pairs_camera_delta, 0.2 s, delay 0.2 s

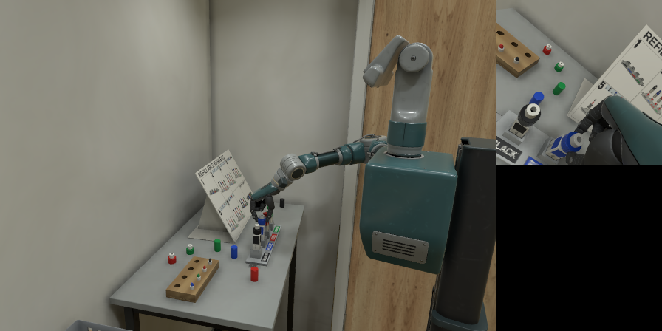R 47 190 1229, 0 97 26, -97 -6 23, 11, tips 14 27 124, 16 61 125, 7 45 69, -10 42 62, -22 41 56. Base. Camera 617, 1 -97 -26

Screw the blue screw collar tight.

position x=-1 y=+0 z=-2 rotation rx=-0.1 ry=+0.0 rz=+0.0 grip=+6 thumb thumb_x=-8 thumb_y=-3 thumb_z=+0 index index_x=+8 index_y=+5 index_z=+0 middle middle_x=+0 middle_y=+0 middle_z=-1 little little_x=+0 little_y=+0 little_z=+0 | base forward=+0 left=+0 turn_left=+0.0
